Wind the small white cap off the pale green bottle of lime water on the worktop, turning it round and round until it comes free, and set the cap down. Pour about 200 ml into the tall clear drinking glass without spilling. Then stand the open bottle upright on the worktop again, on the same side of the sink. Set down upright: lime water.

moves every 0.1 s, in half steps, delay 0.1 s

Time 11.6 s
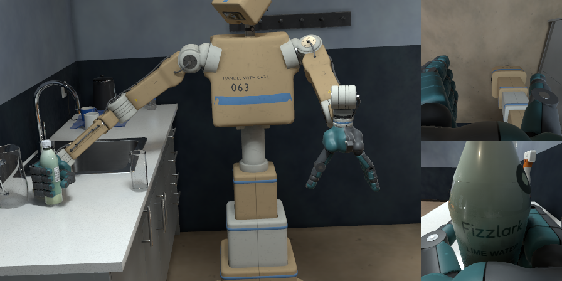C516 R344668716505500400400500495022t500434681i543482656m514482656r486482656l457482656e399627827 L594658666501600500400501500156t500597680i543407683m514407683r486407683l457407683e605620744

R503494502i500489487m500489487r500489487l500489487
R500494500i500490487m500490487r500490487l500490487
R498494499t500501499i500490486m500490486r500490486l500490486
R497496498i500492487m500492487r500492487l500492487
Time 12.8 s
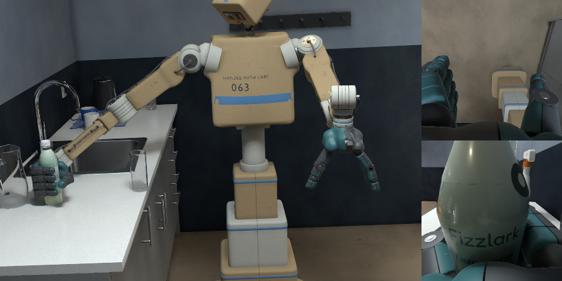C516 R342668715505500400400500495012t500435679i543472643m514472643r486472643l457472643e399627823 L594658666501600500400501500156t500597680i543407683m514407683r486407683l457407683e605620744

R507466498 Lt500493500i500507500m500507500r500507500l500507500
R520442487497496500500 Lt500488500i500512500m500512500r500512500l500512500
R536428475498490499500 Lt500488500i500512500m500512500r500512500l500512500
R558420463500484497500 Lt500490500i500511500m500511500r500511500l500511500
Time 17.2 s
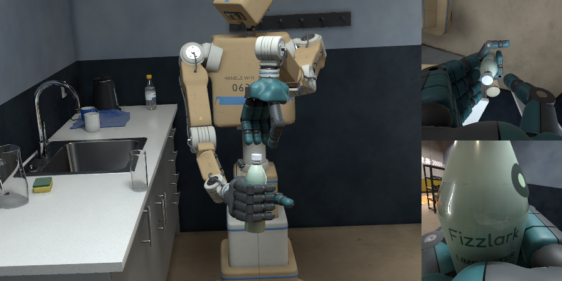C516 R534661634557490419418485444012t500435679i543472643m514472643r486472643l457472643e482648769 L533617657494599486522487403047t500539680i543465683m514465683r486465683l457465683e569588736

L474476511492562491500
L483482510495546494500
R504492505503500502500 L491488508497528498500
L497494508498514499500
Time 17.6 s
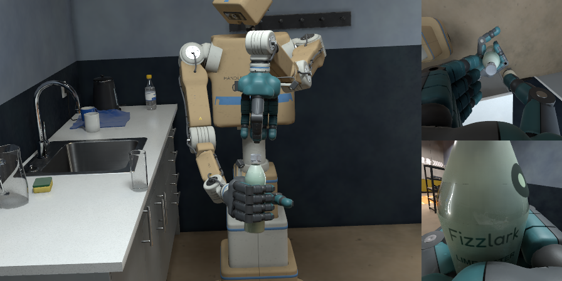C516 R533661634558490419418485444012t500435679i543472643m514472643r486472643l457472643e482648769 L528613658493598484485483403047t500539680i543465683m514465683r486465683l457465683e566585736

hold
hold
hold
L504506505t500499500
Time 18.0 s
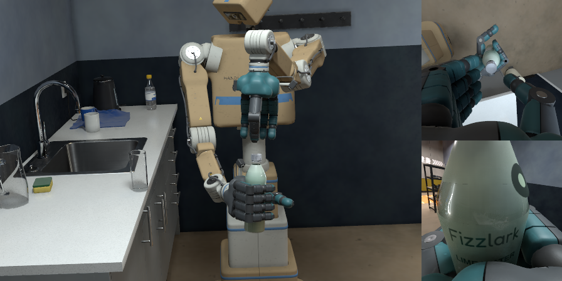C516 R533661634557491419418485444012t500435679i543472643m514472643r486472643l457472643e482648769 L528613658493599484483483403047t500539680i543465683m514465683r486465683l457465683e566585736

L504516505t500493499i500503500m500503500r500503500l500503500
L504532505t500498500i500502500m500502500r500502500l500502500
L503542502t500494499i500502500m500502500r500502500l500502500
L502546501499500502500t500487497i500506499m500506499r500506499l500506499
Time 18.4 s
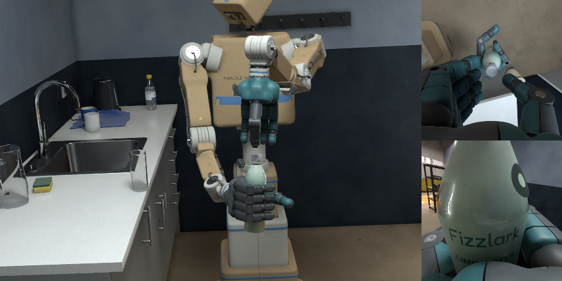C516 R533661634558491419418485444012t500435679i543472643m514472643r486472643l457472643e482648769 L528620657493599484483483403043t500535680i543467683m514467683r486467683l457467683e566590737

L502540501t500497500i500501500m500501500r500501500l500501500
L502532501t500502500
L502526501t500505501
L502518504t500505501
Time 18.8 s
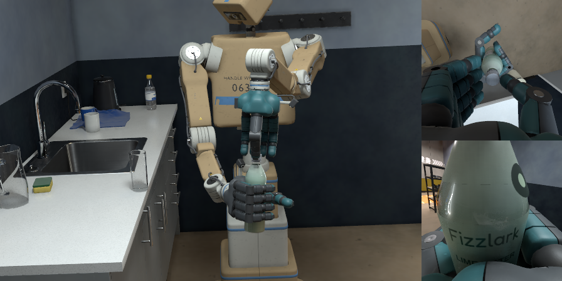C516 R533661634557490419418485444012t500435679i543472643m514472643r486472643l457472643e482648769 L528628656493598484483483403038t500532680i543469683m514469683r486469683l457469683e566594738

L502510504t500503501
hold
hold
hold
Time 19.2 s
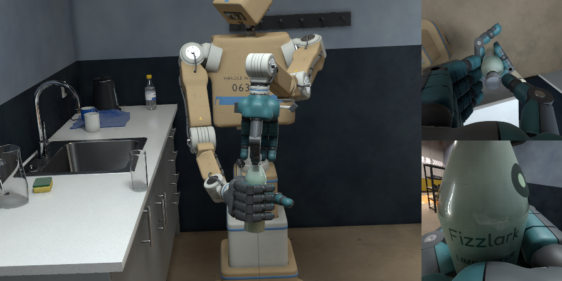C516 R533661634558490419418485444012t500435679i543472643m514472643r486472643l457472643e482648769 L527630656493598484483483403040t500535680i543469683m514469683r486469683l457469683e566595738

Lt500495500i500505500m500505500r500505500l500505500
hold
Lt500495500
Lt500495500i500505500m500505500r500505500l500505500
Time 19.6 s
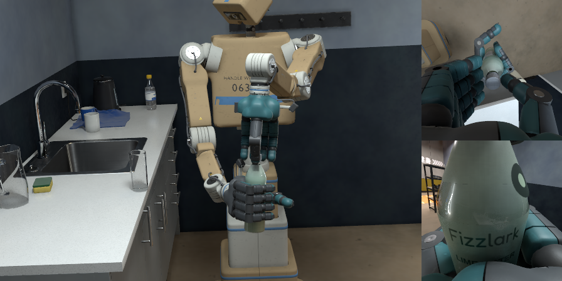C516 R533661634558490419418485444012t500435679i543472643m514472643r486472643l457472643e482648769 L527630656493598484483483403033t500531680i543473683m514473683r486473683l457473683e566595738

Lt500498500i500504500m500504500r500504500l500504500
Lt500501500i500504500m500504500r500504500l500504500
Lt500501500i500504500m500504500r500504500l500504500
Li500504500m500504500r500504500l500504500
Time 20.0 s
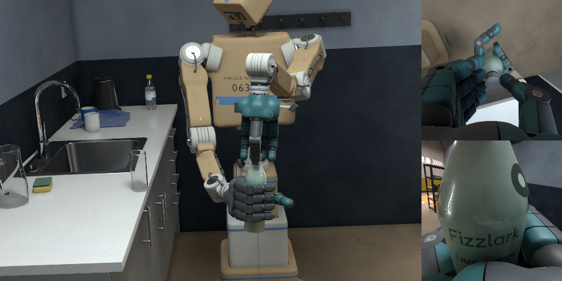C516 R533661634557490419418485444012t500435679i543472643m514472643r486472643l457472643e482648769 L527630656493598484483483403027t500531681i543477683m514477683r486477683l457477683e566595738

Li500504500m500504500r500504500l500504500
Li500504500m500504500r500504500l500504500
Li500504500m500504500r500499500l500504500
Li500505500m500505500l500505500
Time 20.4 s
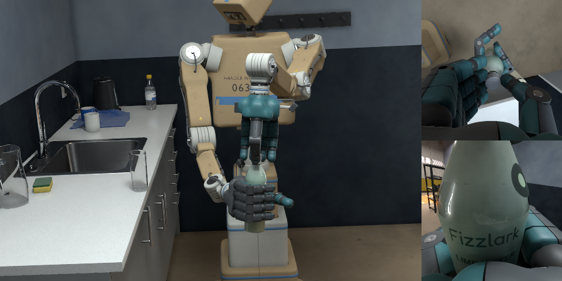C516 R533661634558491419418485444012t500435679i543472643m514472643r486472643l457472643e482648769 L528630656493598484483483403024t500531681i543481683m514481683r486481683l457481683e566595738

Li500505500m500505500l500505500
hold
Li500505500m500505500l500505500
Li500506500m500506500l500506500
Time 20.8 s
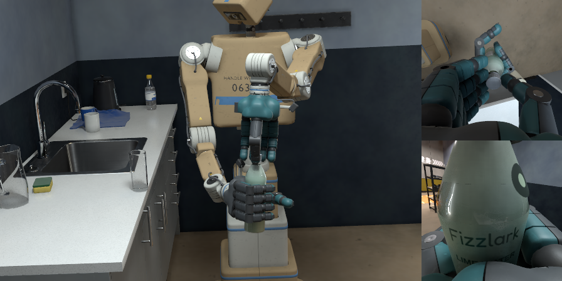C516 R533661634558491419419485444012t500435679i543472643m514472643r486472643l457472643e482648769 L528630656493598484483483403024t500532681i543483684m514483684r486483684l457483684e566595738

Lm500501500
Li500506500l500506500
Li500507499l500507499
hold
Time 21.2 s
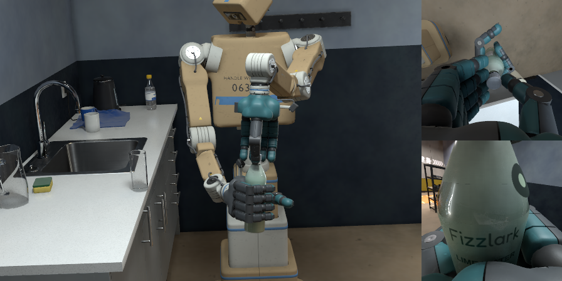C516 R533661634558491419419485444012t500435679i543472643m514472643r486472643l457472643e482648769 L527630656493598484483483403023t500532681i543483684m514483684r486483684l457483684e566595738

hold
hold
hold
hold
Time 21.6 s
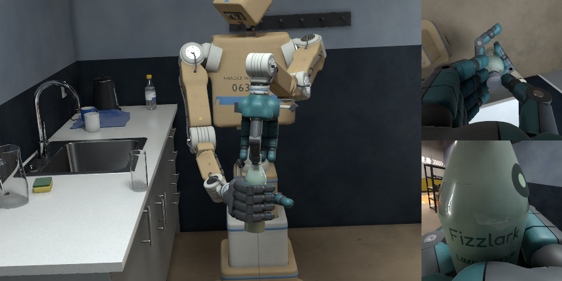C516 R533661634558491419419485444012t500435679i543472643m514472643r486472643l457472643e482648769 L527630656493598484483483403023t500532681i543483684m514483684r486483684l457483684e566595738

Lt500493498i500504499m500504499r500504499l500504499
Lt500481494i500509497m500509497r500509497l500509497
Lt500471489i500513495m500513495r500513495l500513495
Lt500469487i500514494m500514494r500514494l500514494
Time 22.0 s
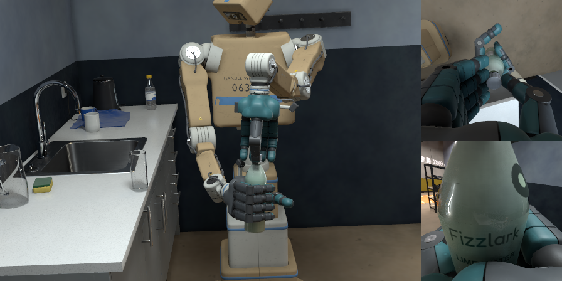C516 R534661634558491419419485444012t500435679i543472643m514472643r486472643l457472643e482648769 L527630656493598484483483403020t500531680i543485684m514485684r486485684l457485684e566595738

L502498507499492502500m500514494r500514494
L502496507500478503500
L501496506502460507500
L501496506503444510500
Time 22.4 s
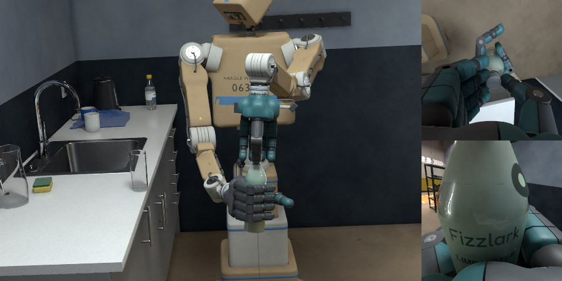C516 R534661634558491419419485443011t500435679i543472643m514472643r486472643l457472643e482648769 L527630656493598484499484401019t500530680i543485684m514485684r486485684l457485684e566595738

L501496506503426512500
L502496504506406515500
L500494503507396518500
L500494503507392518500
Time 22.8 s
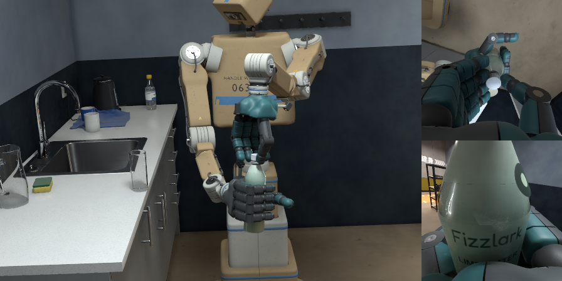C516 R534661634559491420420485443011t500435679i543472643m514472643r486472643l457472643e482648768 L527630656493598484559491420019t500530680i543485684m514485684r486485684l457485684e565594738

L502496504507394518500
L502494504507394518500
L503494502507396518500
L503496502508396516500
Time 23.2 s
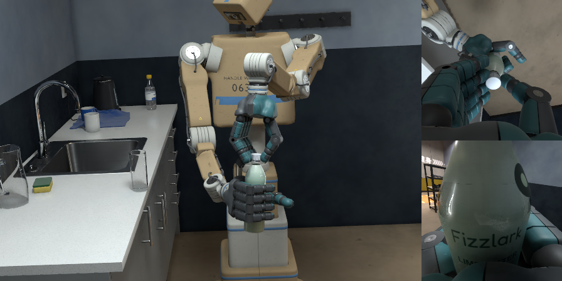C516 R533661634558491419419485444011t500435679i543472643m514472643r486472643l457472643e482648769 L526630655493598483599505486019t500530680i543485684m514485684r486485684l457485684e565593738

L503496502508396516500
L504494501507396518500
L506494502507396518500
L506496505507396518500
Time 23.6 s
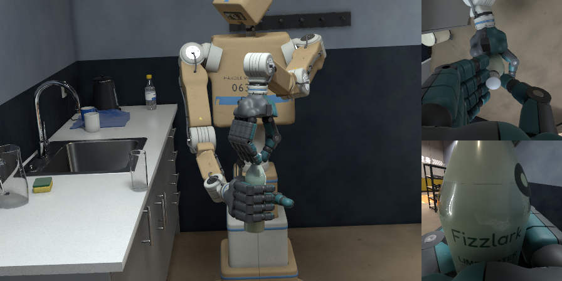C516 R534661634558491419419485444011t500435679i543472643m514472643r486472643l457472643e482648769 L526630654493598483579516560019t500529680i543485684m514485684r486485684l457485684e565592738

L506496505508398516500
L506496505510398517500
L508494506507396518500
L508496506507396518500
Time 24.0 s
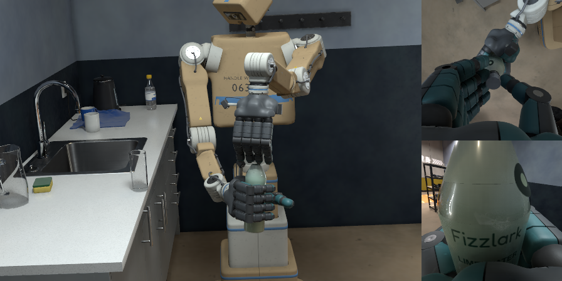C516 R534661634558492419419485444011t500435679i543472643m514472643r486472643l457472643e482648769 L527629654493598483512517598019t500529679i543485684m514485684r486485684l457485684e565592737

L507498508510398517500
L507496508510398517500
L507496508507396518500
L507496510507396518500
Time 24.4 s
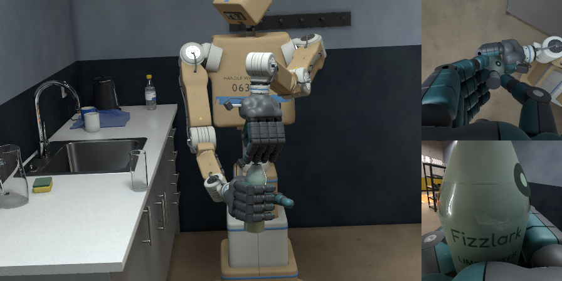C516 R534661634557492419418485444011t500435679i543472643m514472643r486472643l457472643e482648769 L528629654493598483438509578019t500529679i543485684m514485684r486485684l457485684e566592737

L506498509507398518500
L506498509510398517500
L504498511510398517500
L503496510507398518500
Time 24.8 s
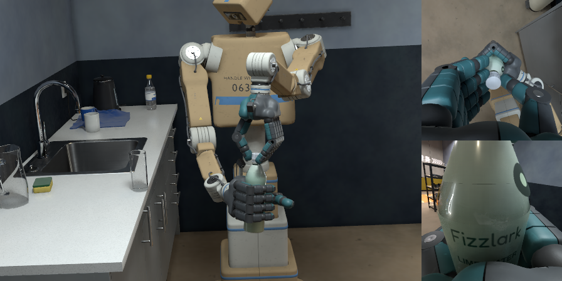C516 R534661634557491419418485444011t500435679i543472643m514472643r486472643l457472643e482648769 L528629655493598484401495512019t500530679i543485684m514485684r486485684l457485684e566593737

L503496510507396518500
L503498510508396519500
L503498510508408516500
L501498508506430512500
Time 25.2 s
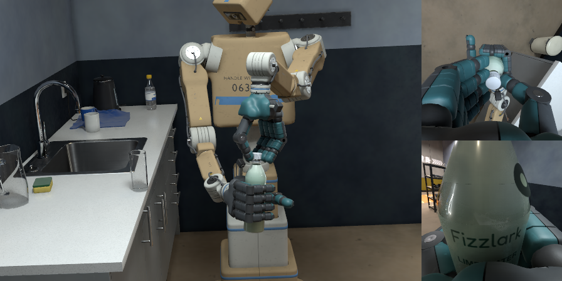C516 R533661634557491419418485444011t500435679i543472643m514472643r486472643l457472643e482648769 L528629656493598484421484441019t500529679i543485684m514485684r486485684l457485684e566595738

R501492506 L502496507502456507500
L502496507500482503500
L504496505500496500500
L504498505t500474490i500513495l500513495
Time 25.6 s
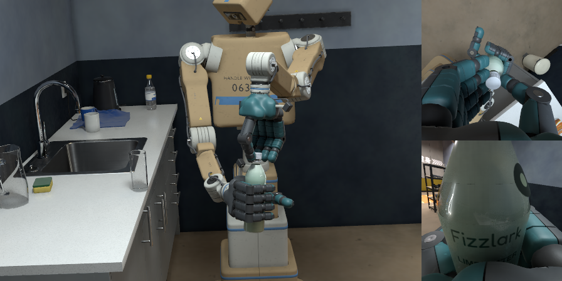C516 R533661634557491419418485444011t500435679i543472643m514472643r486472643l457472643e482648769 L528629656493598483435483426019t500529679i543485684m514485684r486485684l457485684e566595738

Lt500479493i500511496m500512495r500512495l500511496
L504496505t500480494i500510497m500511496r500511496l500510497
L504492505
L504490508i500510496l500510496
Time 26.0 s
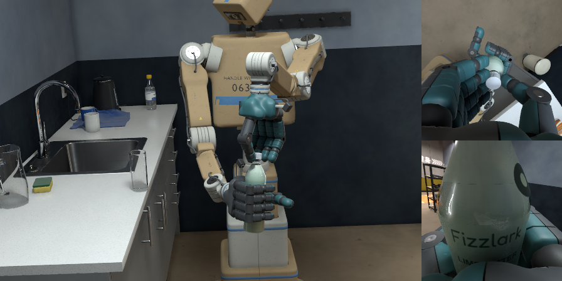C516 R533661634557491419418485444011t500435679i543472643m514472643r486472643l457472643e482648769 L528629656493598484435483426019t500530680i543485684m514485684r486485684l457485684e566595738

L504490508
L502492507
hold
hold
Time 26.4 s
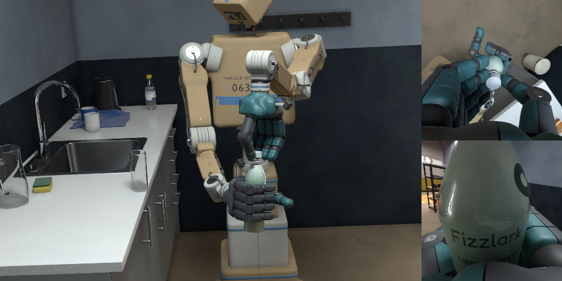C516 R533661634557491419418485444011t500435679i543472643m514472643r486472643l457472643e482648769 L528628656493598483435483426019t500530680i543485684m514485684r486485684l457485684e566594738

hold
hold
hold
L506494509
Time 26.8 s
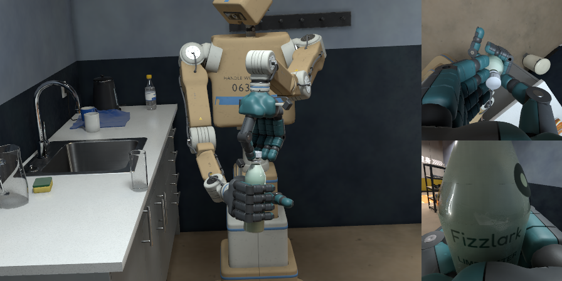C516 R533661634557491419418485444011t500435679i543472643m514472643r486472643l457472643e482648769 L528628656493598483435483426019t500530680i543485684m514485684r486485684l457485684e566594738

L507494510
hold
hold
hold
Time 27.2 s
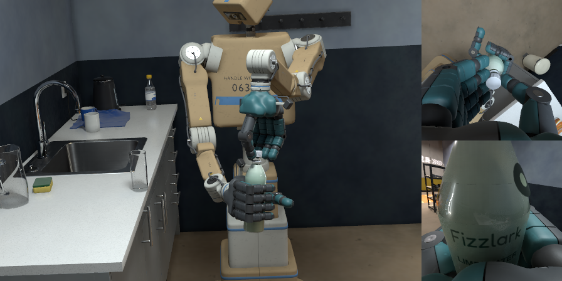C516 R533661634557491418418484444011t500435679i543472642m514472642r486472643l457472643e482648770 L528628657493598483435483426019t500530680i543485684m514485684r486485684l457485684e566595738

L502500507
L504504505
L504506505t500478493m500511495r500512495
L504504505t500475491i500512495m500513494r500513494l500512495
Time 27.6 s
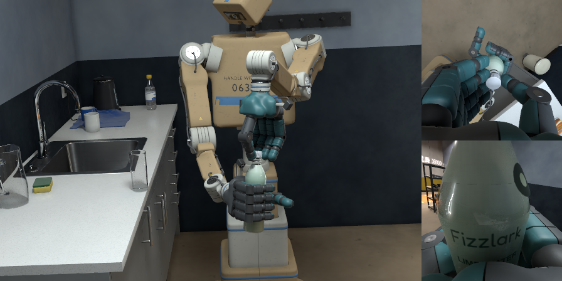C516 R533661634557491418418484445011t500435679i543472642m514472642r486472642l457472643e482648770 L528629657493598483435483426019t500530680i543485684m514485684r486485684l457485684e566596738

Lt500472490i500513495m500514494r500514494l500513495
Lt500471489r500515494
L504498505i500513495m500514494l500513495
hold
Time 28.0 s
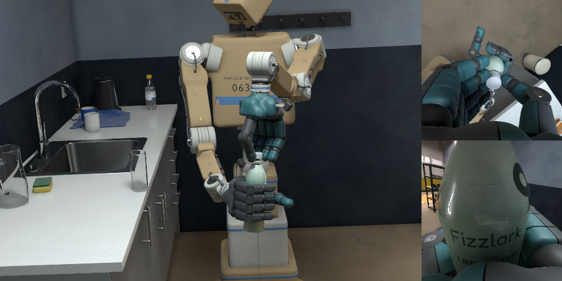C516 R533661634557490418418484445011t500435679i543472642m514472642r486472642l457472642e482648770 L528629656493598483435483426019t500530680i543486684m514486684r486485684l457486684e566596738

Lt500478492i500510496m500511495r500511495l500510496
Lt500492498i500503499m500504499r500504499l500503499
L502496507t500501500i500499500m500499500r500499500l500499500
Lt500501500i500498500m500498500r500498500l500498500
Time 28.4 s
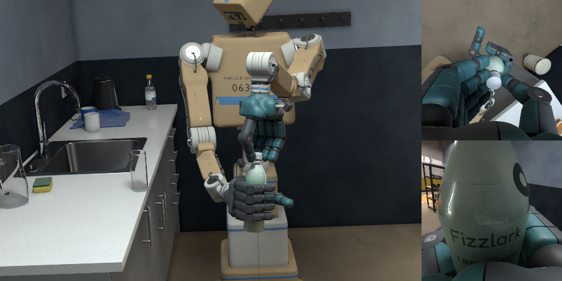C516 R533661634557491418418484445011t500435679i543472642m514472642r486472642l457472642e482648770 L528629656493598484435483426021t500532680i543485684m514485684r486485684l457485684e566596738

Lt500501500i500498500m500498500r500498500l500498500
Lt500501500i500498500m500498500r500497500l500498500
Lt500505500i500493500m500493500r500492500l500493500
Lt500512500i500483500m500483500r500488499l500483500
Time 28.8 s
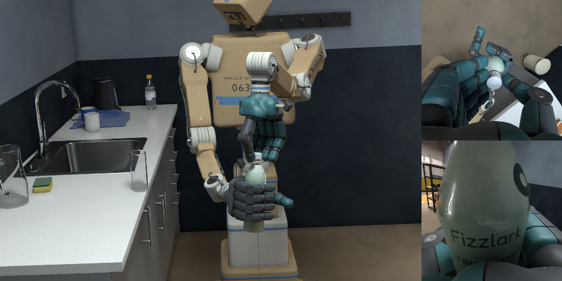C516 R533661634557491418418485445011t500435679i543472642m514472642r486472642l457472642e482648770 L528629657493598483435483426027t500534680i543482684m514482684r486482684l457482684e566596738

Lt500515500i500483500m500483500r500481500l500483500
Lt500510500r500487500
Lt500503500
Lt500498500
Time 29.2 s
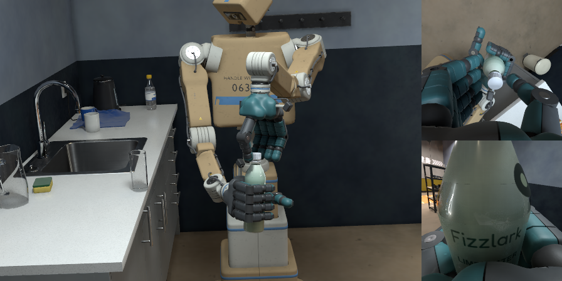C516 R533661634557490419418485444011t500435679i543472642m514472642r486472642l457472642e482648769 L528629657493598483435483426054t500545680i543465684m514465684r486465684l457465684e566596738

Lt500496500
Lt500495500
Lt500495500
hold
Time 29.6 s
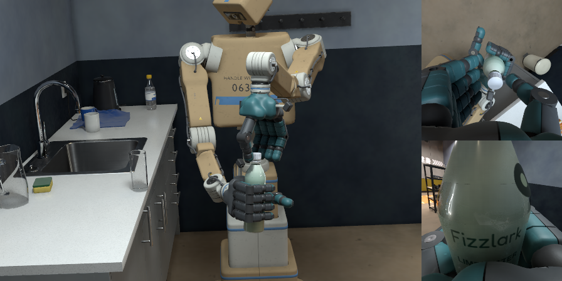C516 R533661634558490419418485444011t500435679i543472642m514472642r486472642l457472642e482648769 L528629657493598483435483426051t500542680i543465684m514465684r486465684l457465684e566596738

Lt500497500
hold
L504494505
L504492505
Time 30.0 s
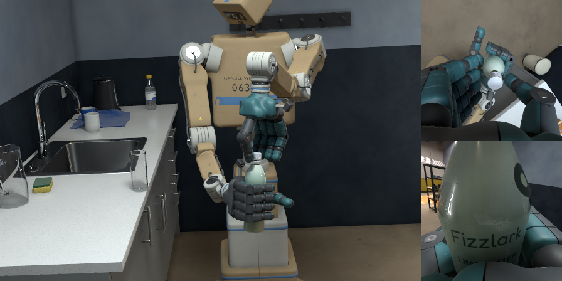C516 R533661634558490419418485444011t500435679i543472642m514472642r486472642l457472642e482648769 L528629657493598483435483426049t500539680i543465684m514465684r486465684l457465684e566596738

L502490507
L504484508
L504474508
L508460509
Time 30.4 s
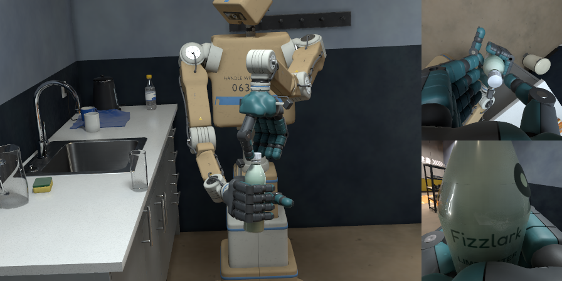C516 R533661634558490419418485444011t500435679i543472642m514472642r486472642l457472642e482648769 L529626657493598483435483426049t500539680i543465684m514465684r486465684l457465684e566595738

L511450508499500502500
L521452498496498502500
R502494504 L534462485493494502500
R495498496504498501500 L544474471490492503500
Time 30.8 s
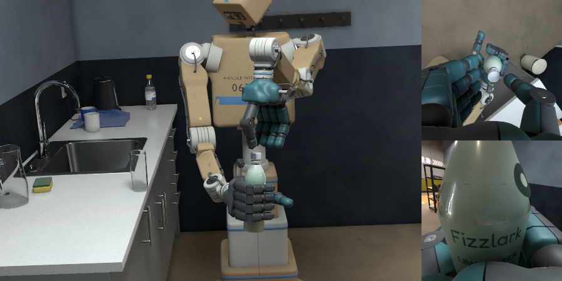C516 R533661634558490419418485444011t500435679i543472642m514472642r486472642l457472642e482648769 L532617655493598480437480425049t500539680i543465684m514465684r486465684l457465684e569591736

R486500489507496500500 L552484461489490504500
R464498481511494498500 L557490458488490503500
R446494475511492498500 L557490460485490504500
R426486469512494497500 L554488465486490502500
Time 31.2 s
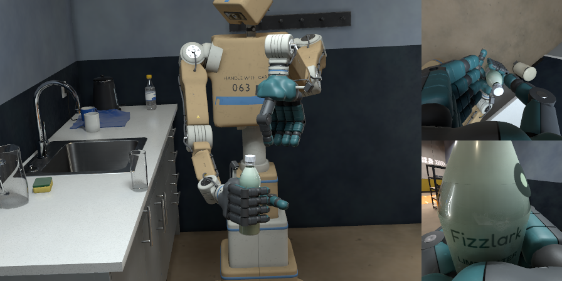C516 R527662629561494421421490440011t500435679i543472642m514472642r486472642l457472642e477643763 L544615646492595471443472423049t500539680i543465684m514465684r486465684l457465684e576591734

R408476466514496498500 L549488472489492502500
R397468468511500498500 L537490480492494501500
R393462472507504500500 L524492491494496501500
R393458480504508501500 L511494498
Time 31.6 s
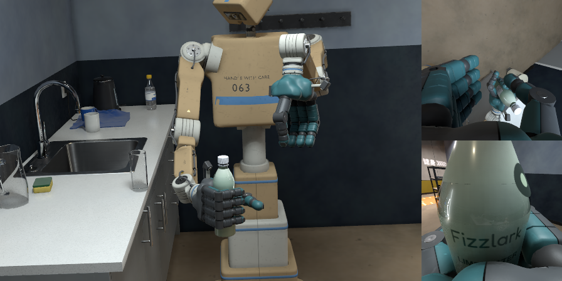C516 R505658621561497421421496439011t500435679i543472642m514472642r486472642l457472642e466634754 L552613640493593465447467422049t500539680i543465684m514465684r486465684l457465684e581591734

R394454485503508500500
R393454490501510498500
R393454492500512500500
R393458500502512501500 L504496505499500502500
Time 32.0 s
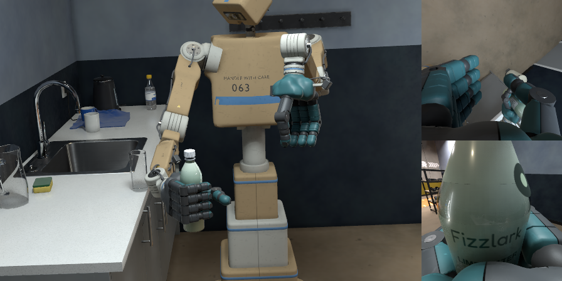C516 R481650616556496417417497444011t500435679i543472642m514472642r486472642l457472642e455628752 L552613640493593465447466422049t500539680i543465684m514465684r486465684l457465684e581591734

R395458504502512501500
R393460510500512500500
R393462512500512500500
R391464516500514500500
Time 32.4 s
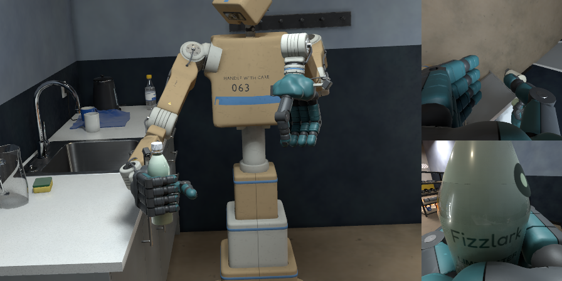C516 R457643615549496413413498451011t500435679i543472642m514472642r486472642l457472642e445624753 L552613640492593464447466422049t500539680i543465684m514465684r486465684l457465684e582592734

R393464520500514500500
R394470528502514501500
R393474532503514500500
R394476535503514500500
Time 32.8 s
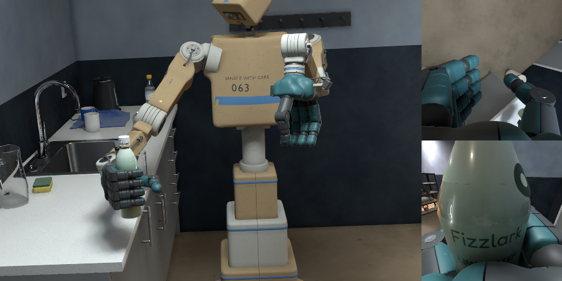C516 R432638618540495408408498460011t500435679i543472642m514472642r486472642l457472642e434622756 L552613640492593464447466422049t500539680i543465684m514465684r486465684l457465684e582592734

R394478538503516500500
R396484542503516500500
R397486548503516500500
R399490552503516500500
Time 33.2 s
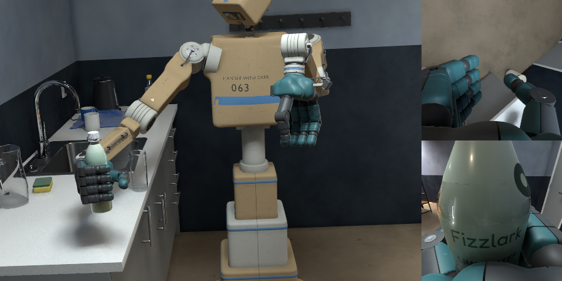C516 R408636624530496405405500470011t500435679i543472642m514472642r486472642l457472642e425621762 L552613640492593464447466422049t500539680i543465684m514465684r486465684l457465684e582592734

R402494557503516500500
R404496561503516500500
R405500566504516501500
R409506572503514502500
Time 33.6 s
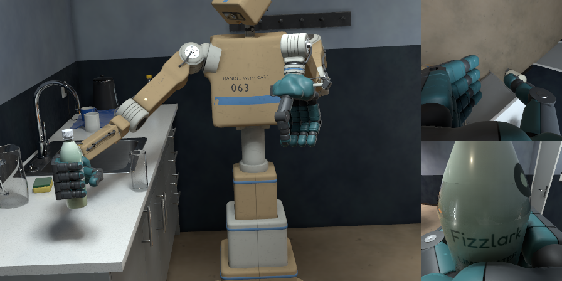C516 R385638635519497402402501481011t500435679i543472642m514472642r486472642l457472642e416621772 L552613640492593464447466422049t500539680i543465684m514465684r486465684l457465684e582592734

R415510576502514501500
R423516582503514500500
R432518587503514502500
R449526592502512504500
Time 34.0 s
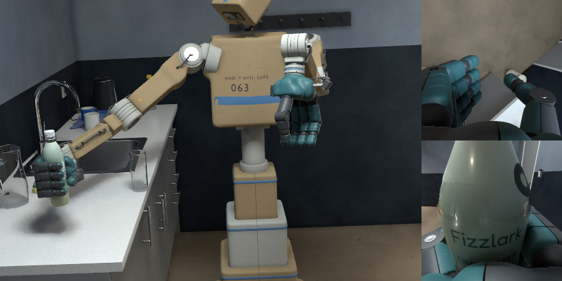C516 R367643651510499400400500490011t500435679i543472642m514472642r486472642l457472642e408624785 L552613640492593464447466422049t500539680i543465684m514465684r486465684l457465684e582592733

R468532593500510503500
R488540593502508501500
R503544590
R514550578503504500500
